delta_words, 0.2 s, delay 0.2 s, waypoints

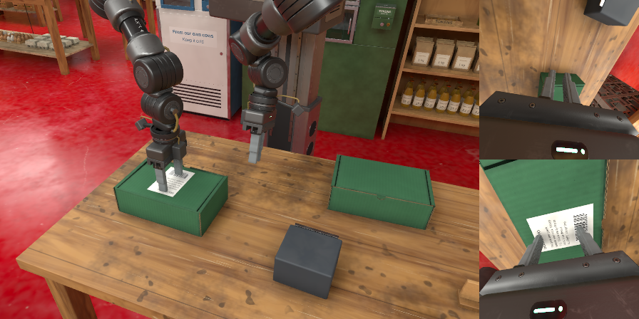R -173 571 757, 0 100 1, 38 0 93, 66. L 42 501 754, -12 95 -29, -36 -31 -88, 16. Base. Camera 665, 0 56 83, 100 -1 0

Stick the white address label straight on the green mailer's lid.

R left 2 down 4 away 2 tipaway 0 L left 2 away 2 tipaway 0
